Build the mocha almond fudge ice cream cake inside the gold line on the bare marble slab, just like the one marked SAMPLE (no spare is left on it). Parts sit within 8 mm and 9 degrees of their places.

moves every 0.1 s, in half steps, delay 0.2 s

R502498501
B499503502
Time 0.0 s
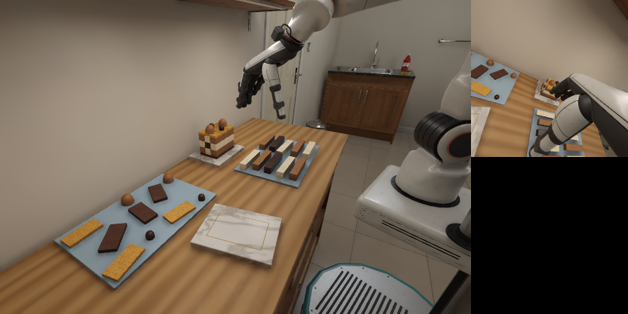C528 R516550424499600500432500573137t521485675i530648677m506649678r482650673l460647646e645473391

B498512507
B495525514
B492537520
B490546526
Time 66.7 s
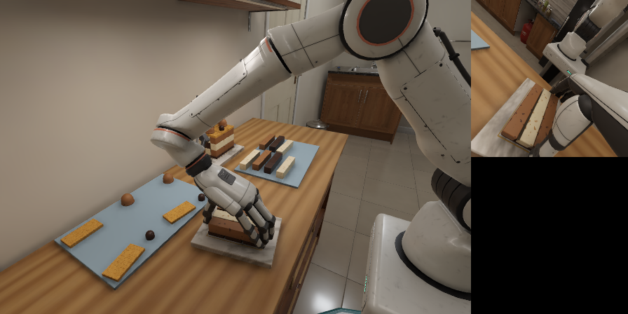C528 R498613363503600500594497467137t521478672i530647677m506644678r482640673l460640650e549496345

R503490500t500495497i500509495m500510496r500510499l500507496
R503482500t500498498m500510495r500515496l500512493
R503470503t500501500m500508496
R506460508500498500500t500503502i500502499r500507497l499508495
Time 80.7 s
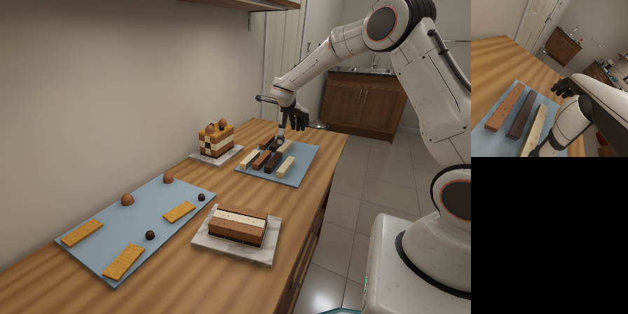C528 R560606503505600508556491582137t521476671i530657672m506657673r482658668l461651643e581497384

R495504491496500502500
R489508485495500503500
R486510483492500506500
R488510483493500505500
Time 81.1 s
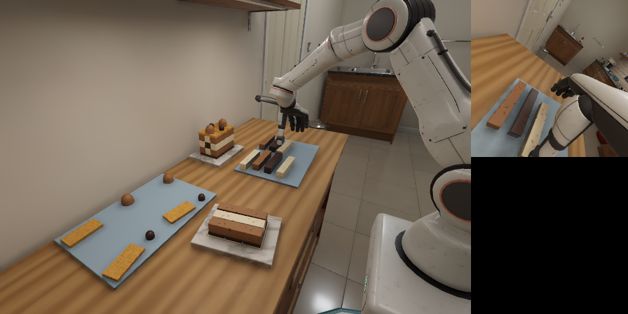C528 R559608501504600505556494582137t521476671i530657672m506657673r482658668l461651643e581497384

R492506488495500503500
R496502492
hold
hold
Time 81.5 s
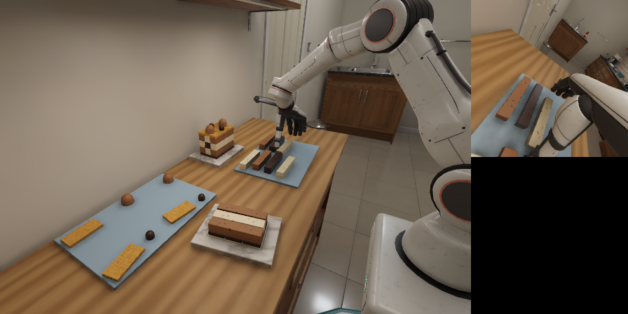C528 R556610498501600501556499583137t521476671i530657672m506657673r482658668l461651643e581497385

hold
R503494500503500500500
R506490499504500498500
R506486499507500495500
R507484501509500495500
R507486501509500495500
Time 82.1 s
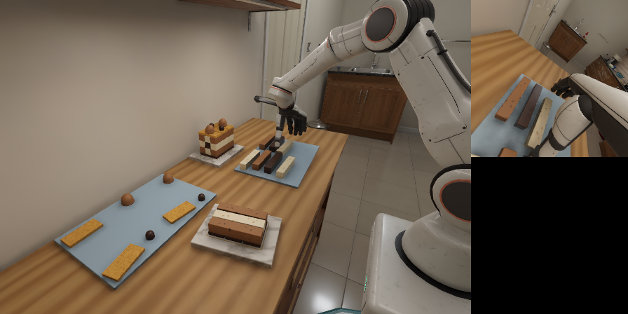C528 R557609499502600503556496583137t521476671i530657672m506657673r482658668l461651643e581496384

R506488499505500497500
hold
hold
hold
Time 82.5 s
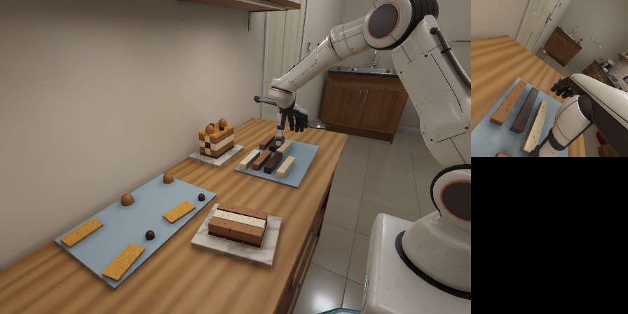C528 R558606500505600508556490582137t521476671i530657672m506657673r482658668l461651643e581495383

hold
hold
R504498498
hold
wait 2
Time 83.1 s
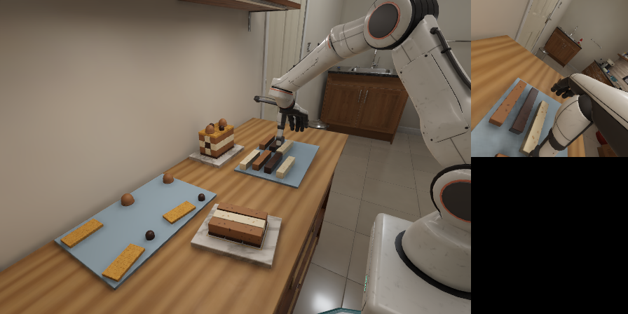C528 R559606500505600508556491582137t521476671i530657672m506657673r482658668l461651643e581495383

R500516497501500498500
R498532496
R500528497501498498500
R501510498
hold
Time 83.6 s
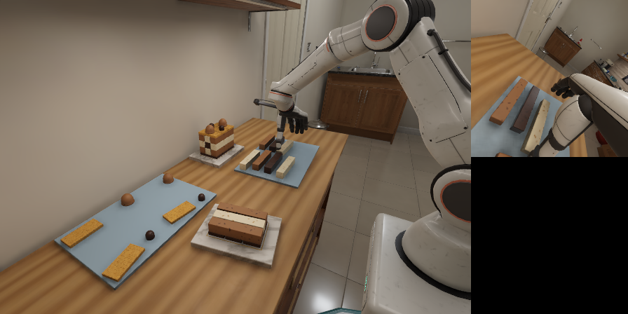C528 R558611500506599508556490582137t521476671i530657672m506657673r482658668l461651643e580497384

R503500500
R504498501
R505498504
R508498509
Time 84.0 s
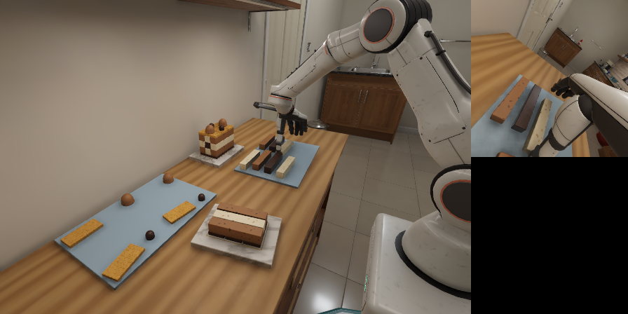C528 R559612500506599509555489583137t521476671i530657672m506657673r482658668l461651643e580497385

R511498512
R513496516
R511496515
R508498506
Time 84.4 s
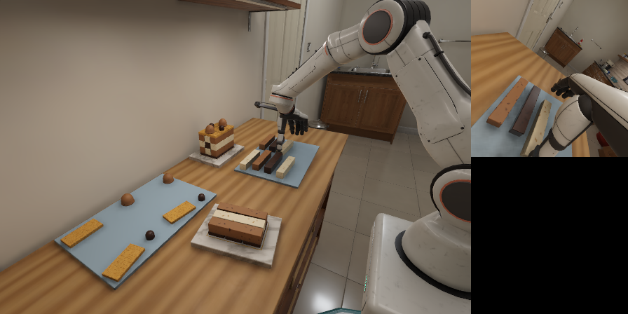C528 R560612502506599508555490583137t521476671i530657672m506657673r482658668l461651643e581499386

R503496500
R501492498
R501486498
R500474497
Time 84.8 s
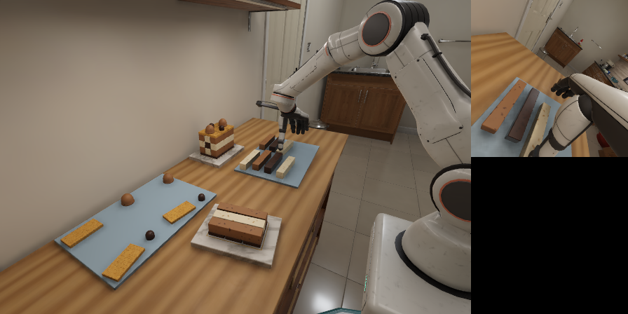C528 R562611504506599509555490583137t521476671i530657672m506657673r482658668l461651643e581499387

R500466497
R501476498
hold
hold
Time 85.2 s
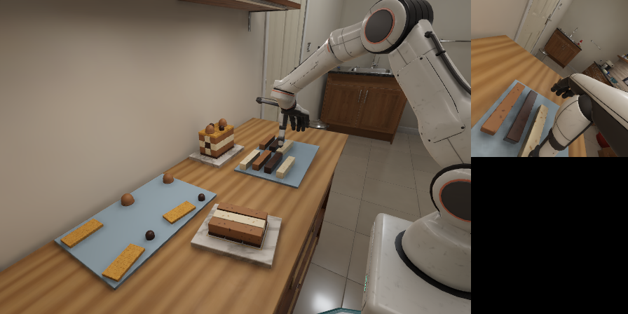C528 R562606504506599509555489583137t521476671i530657672m506657673r482658668l461651643e582497385

R500498497
hold
hold
R496498489
R490498481
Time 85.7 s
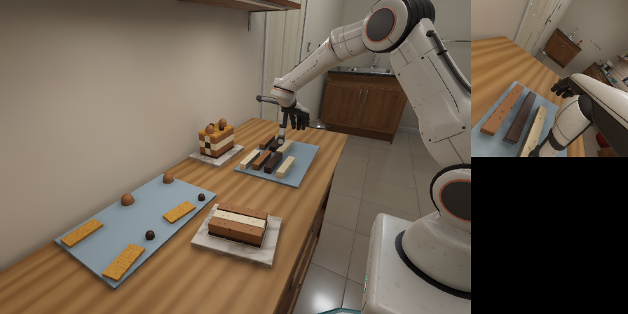C528 R561606504506599509555489583137t521476671i530657672m506657673r482658668l461651643e582497385

R488496477499502502500
R489496478
R493496486
hold
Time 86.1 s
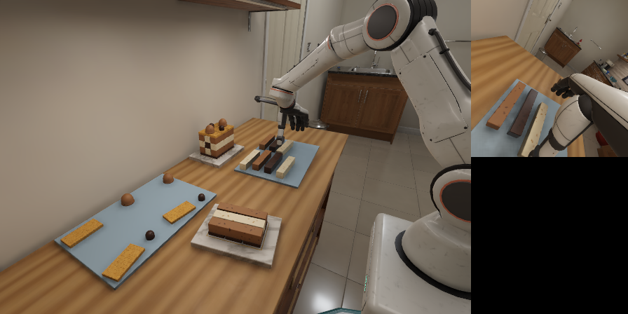C528 R559606500506600508556490582137t521476671i530657672m506657673r482658668l461651643e581496383

R501498498
hold
R501502498
R500516497
R500530497501498498500
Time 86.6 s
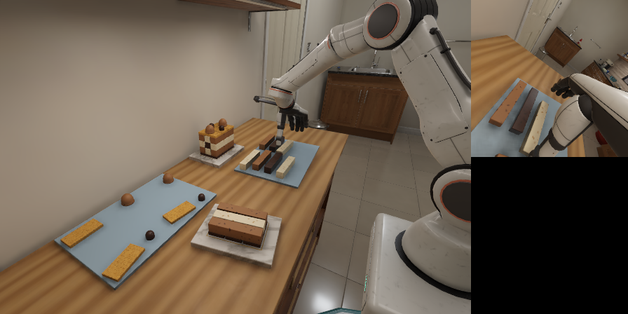C528 R558606500506600508556490582137t521476671i530657672m506657673r482658668l461651643e581496383

R500526497
R501512498502500501500
hold
R503498500
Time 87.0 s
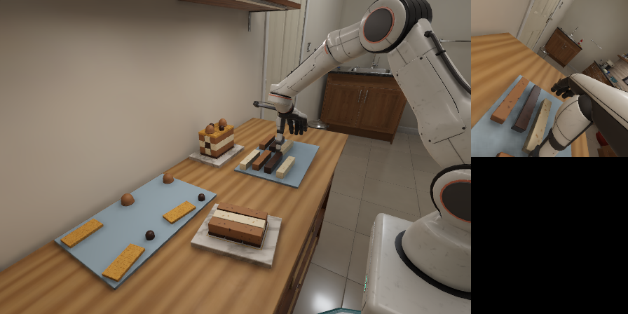C528 R558612500506599508555490583137t521476671i530657672m506657673r482658668l461651643e580497385

R503498503
R505498504
R509498508
R511498512
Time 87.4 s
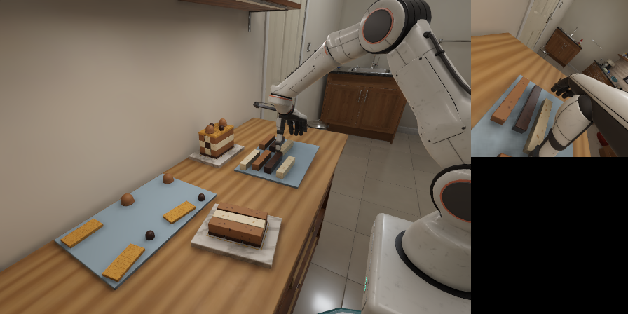C528 R559612500506599509556490582137t521476671i530657672m506657673r482658668l461651643e580498385

R511496515
R511498515
R509498508
R504496501
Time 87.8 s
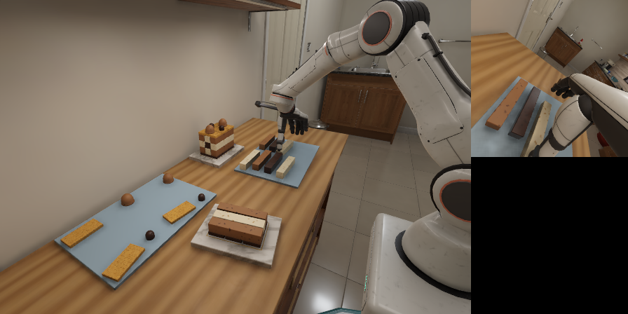C528 R561612504506599508556490582137t521476671i530657672m506657673r482658668l461651643e581499387

R500490497
R500486497
R500474497
R501468498
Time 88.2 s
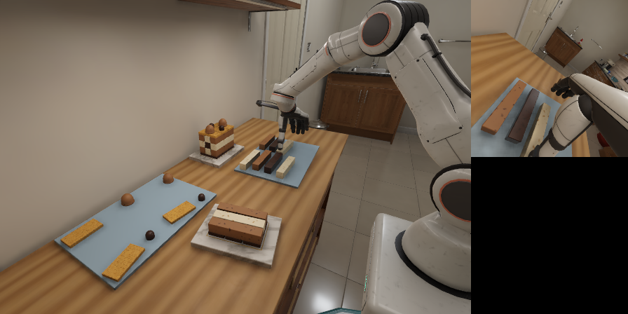C528 R561611504506599509556490582137t521476671i530657672m506657673r482658668l461651643e581499386

R501476498
hold
hold
hold
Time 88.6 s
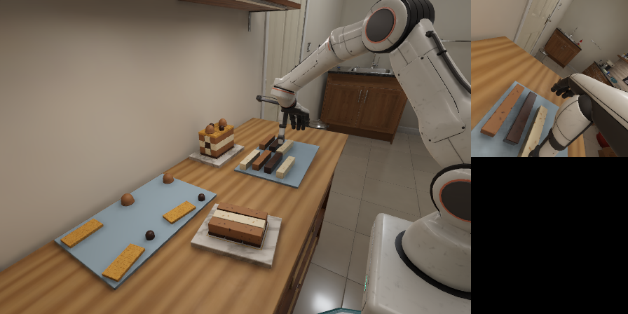C528 R561606504506599509556490582137t521476671i530657672m506657673r482658668l461651643e582497385

hold
R496496489
R491496480
R488496474
R488496477
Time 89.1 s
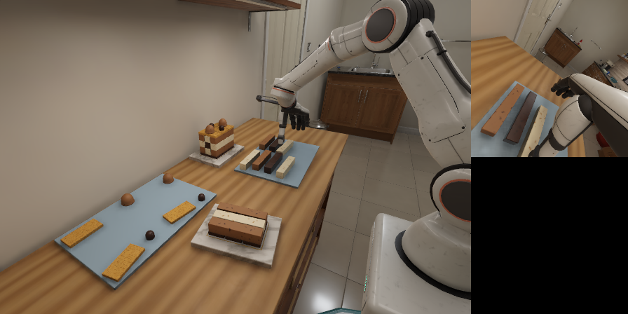C528 R561606503506599509556490582137t521476671i530657672m506657673r482658668l461651643e581496384

R493496486
hold
hold
R501518496497500500500
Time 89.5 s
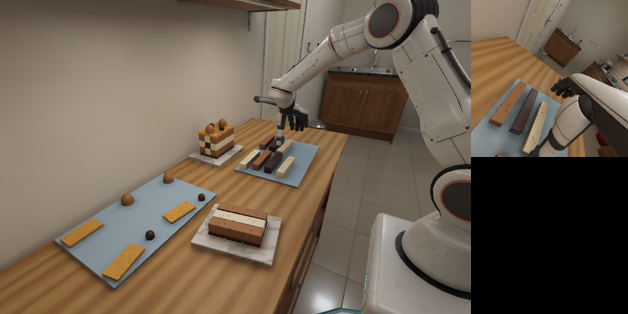C528 R558606500506599509556489582137t521476671i530657672m506657673r482658668l461651643e581495382

R499534494497502500500
R499530494
R500510497
R501500498
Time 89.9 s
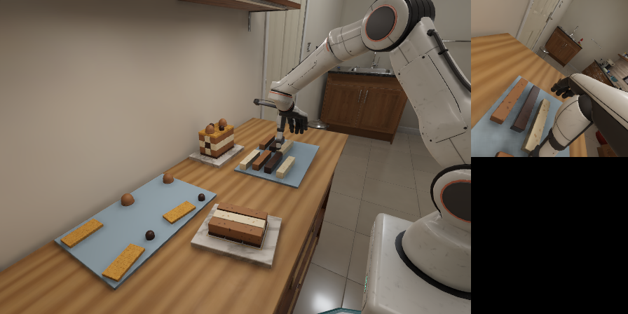C528 R558611499506600507556491582137t521476671i530657672m506657673r482658668l461651643e580497384

R503498500
R503498503
R505498504
R506498505
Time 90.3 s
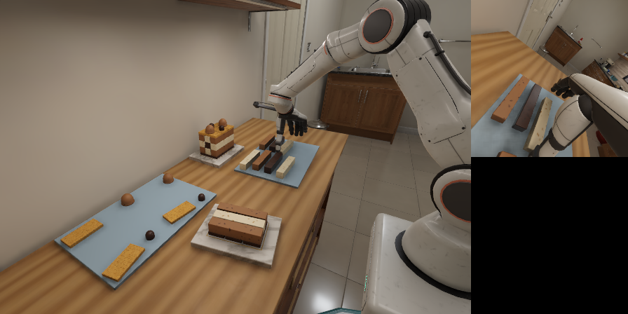C528 R558612499506600507556491582137t521476671i530657672m506657673r482658668l461651643e580498385

R508498506
R508498509
R508496509
hold
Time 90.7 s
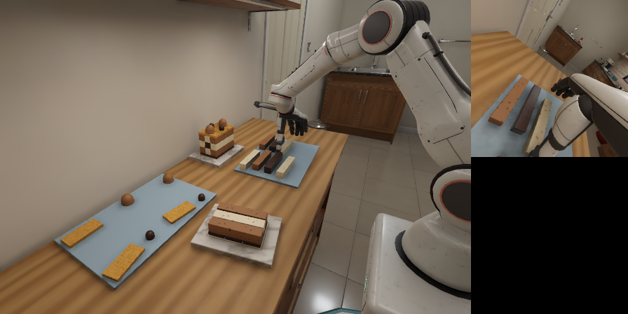C528 R560612501506600507556491582137t521476671i530657672m506657673r482658668l461651643e580499386

R503496500
R501492498
R501486498
R501474498
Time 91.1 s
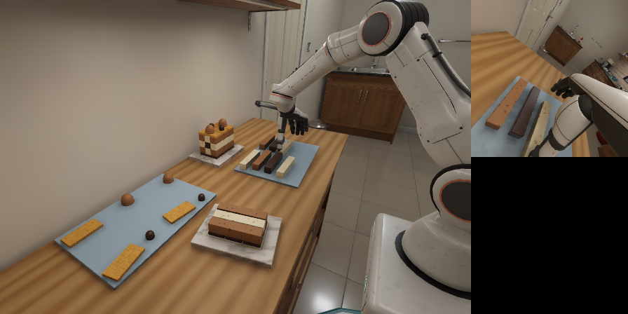C528 R560612502506600507556491582137t521476671i530657672m506657673r482658668l461651643e580499386

R501468498
R500476497
hold
hold
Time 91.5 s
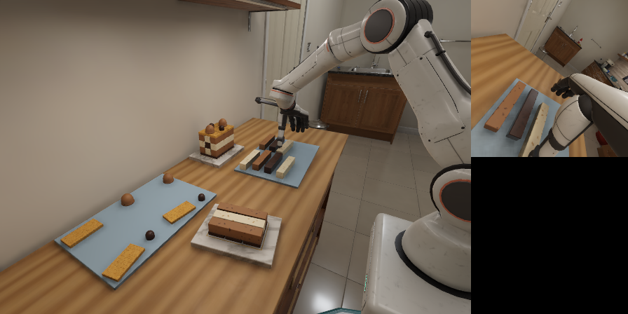C528 R560607503506600508556490582137t521476671i530657672m506657673r482658668l461651643e581497385

R503498497
hold
R499500494499500502500
R494504492496500505500
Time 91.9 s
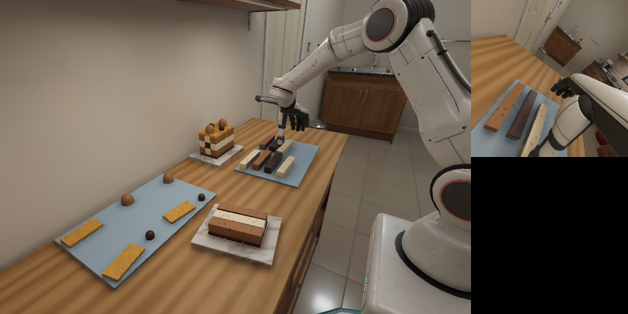C528 R560606502506600507556491582137t521476671i530657672m506657673r482658668l461651643e581497385

R489508485493498505500
R487510481493498505500
R487508484493500505500
R492504488495500503500
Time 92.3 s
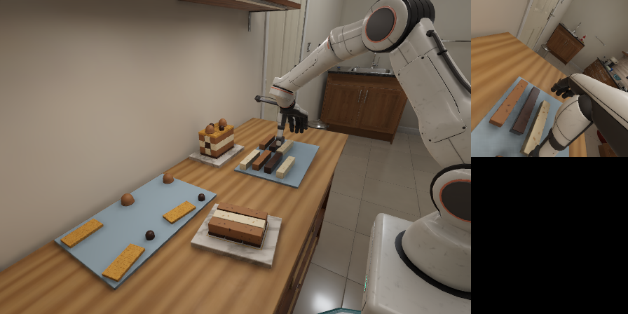C528 R558609500502600503556496583137t521476671i530657672m506657673r482658668l461651643e581497384

hold
hold
R500498497
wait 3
R504494498503500500500
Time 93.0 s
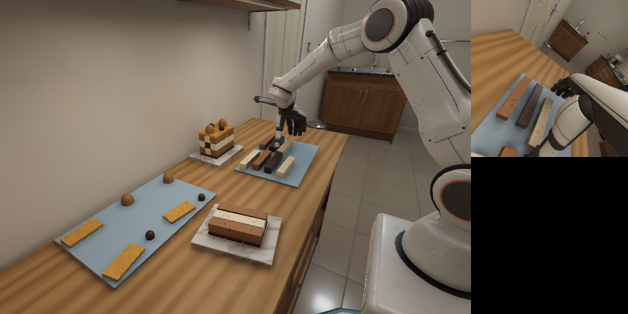C528 R556610498501600501556499583137t521476671i530657672m506657673r482658668l461651643e581497385

R506490499504500498500
R507486501507500495500
R507484501509500495500
R506486499508500496500
R504488501505500497500
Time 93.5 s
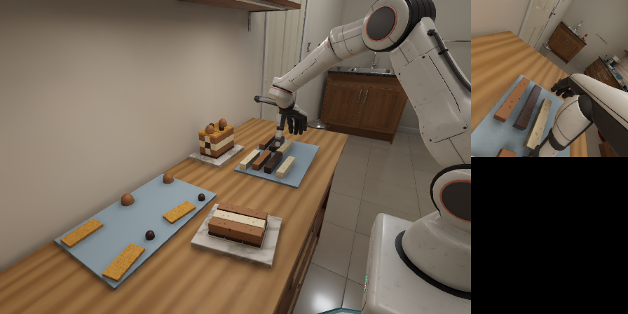C528 R558608499503600505556494583137t521476671i530657672m506657673r482658668l461651643e581496383

hold
hold
hold
R503516497501500498500
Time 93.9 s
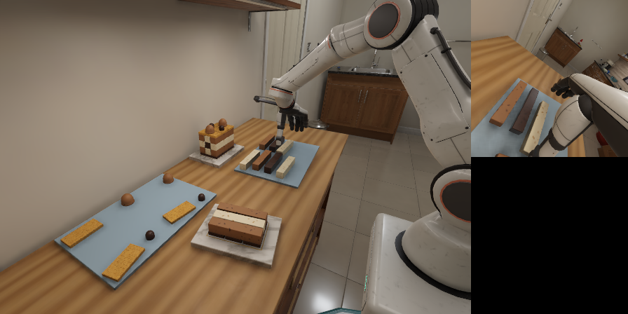C528 R558606500505600508556490582137t521476671i530657672m506657673r482658668l461651643e581495383

R503532497
R500528497501500498500
R501510498
hold
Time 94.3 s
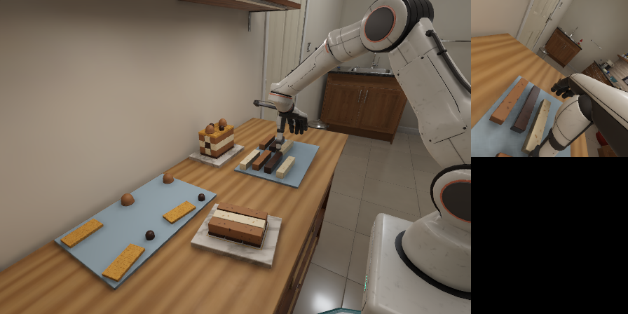C528 R558611500506599509556489582137t521476671i530657672m506657673r482658668l461651643e580497384

R503498500
R503498503
R505498504
R509498508
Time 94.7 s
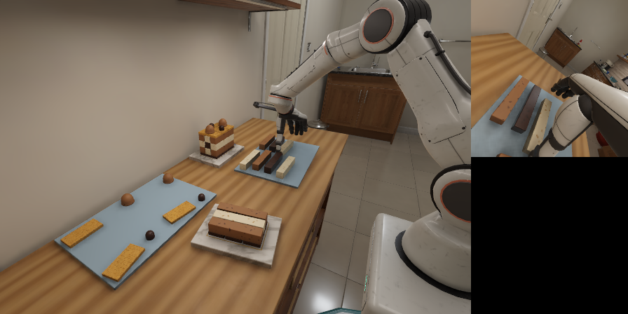C528 R559612500507599509556489582137t521476671i530657672m506657673r482658668l461651643e580498385

R511498512
R511498515
R511496515
hold
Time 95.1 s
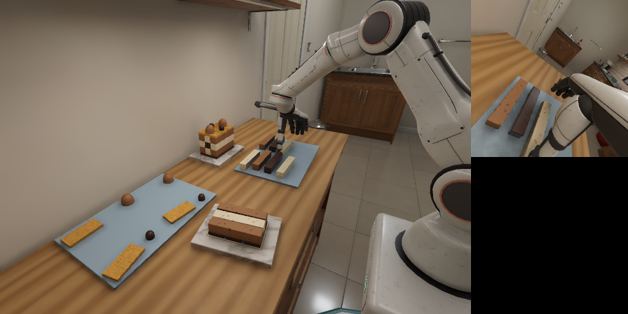C528 R561612503506599509556489582137t521476671i530657672m506657673r482658668l461651643e580499386

R503494500
R501492498
R501486498
R503476497
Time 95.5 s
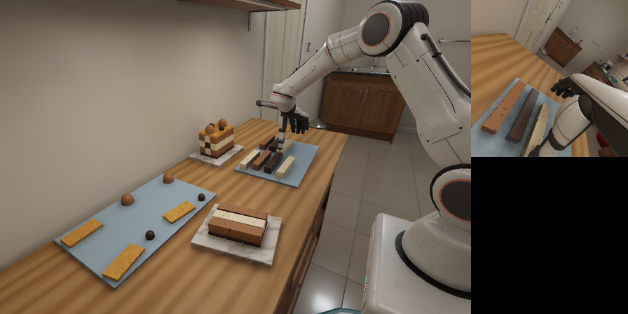C528 R562611504506599509556489582137t521476671i530657672m506657673r482658668l461651643e581499387

R501468496
R500476497
hold
hold
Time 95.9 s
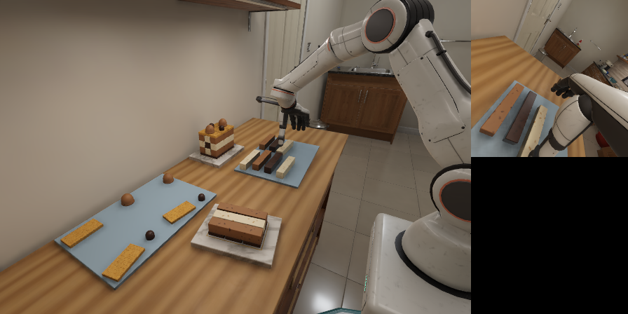C528 R562606504506599509556489582137t521476671i530657672m506657673r482658668l461651643e581497385

hold
R496498489
R491498480
R488496477499500502500
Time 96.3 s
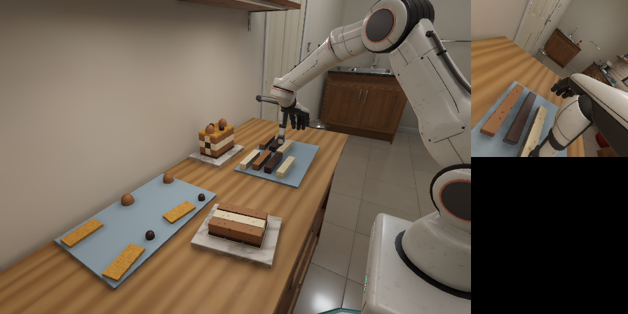C528 R561606504506599509556489582137t521476671i530657672m506657673r482658668l461651643e581497385

R488496480
R493498486
hold
hold
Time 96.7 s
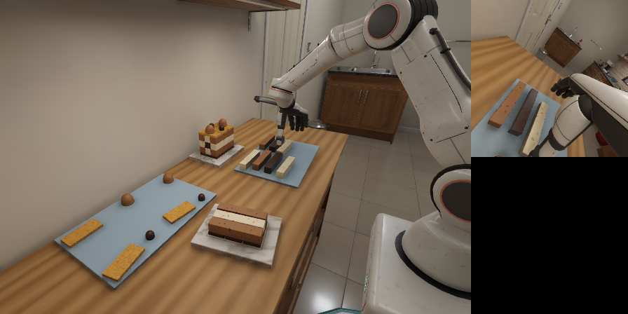C528 R558606500506599508556490582137t521476671i530657672m506657673r482658668l461651643e581496383

hold
hold
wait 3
R500516497
R499532494
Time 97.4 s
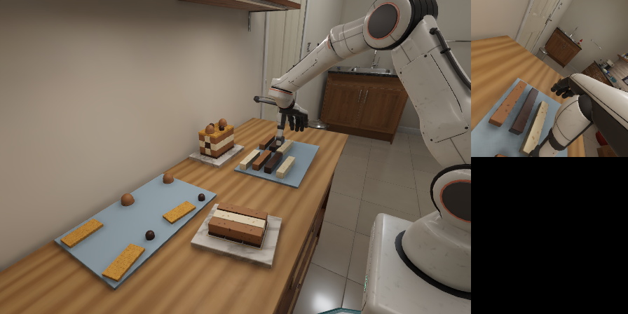C528 R559606500506600508556490582137t521476671i530657672m506657673r482658668l461651643e581496383

R499528494
R500510497
R501502498
hold
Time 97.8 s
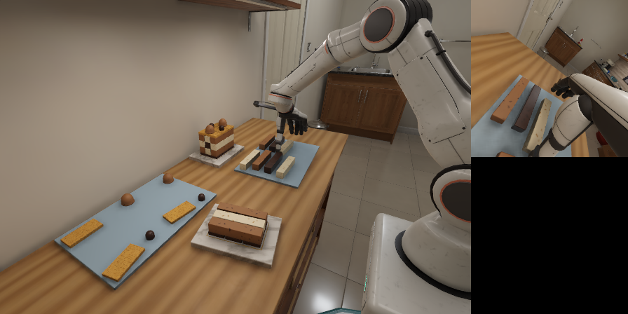C528 R558611500506599508556490582137t521476671i530657672m506657673r482658668l461651643e580497384

R504498501
R505496504
R506496505
R506498508
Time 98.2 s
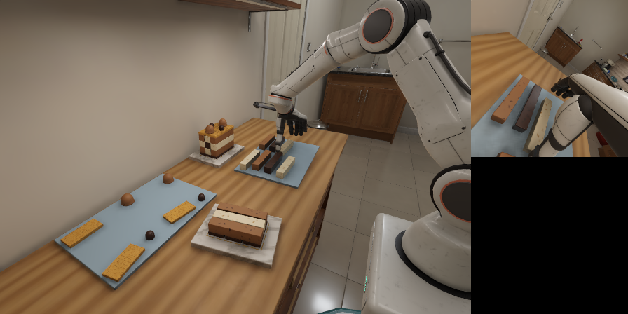C528 R559612500506600508556490582137t521476671i530657672m506657673r482658668l461651643e580498385

R508498509
R508496509
hold
R503496500
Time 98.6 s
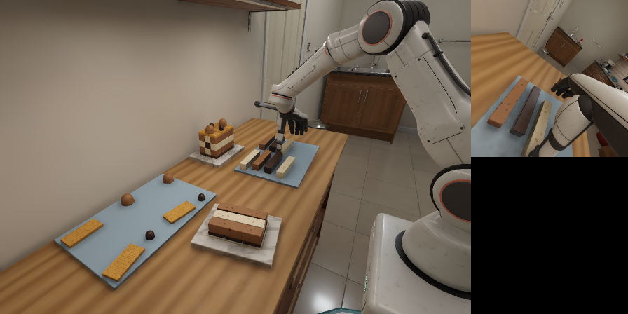C528 R560612502506600508556490582137t521476671i530657672m506657673r482658668l461651643e580499386

R503492497
R503486497
R501474498
R501468498
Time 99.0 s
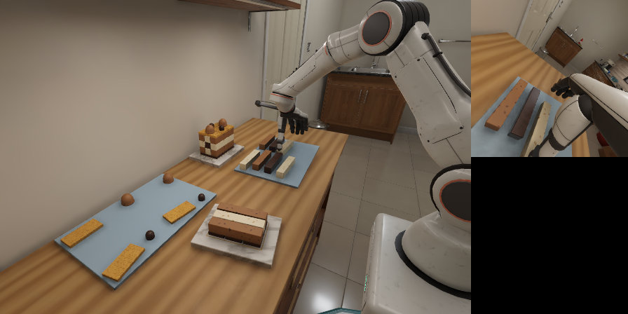C528 R560611503506600508556490582137t521476671i530657672m506657673r482658668l461651643e581498386

R500476497
hold
hold
R501498498
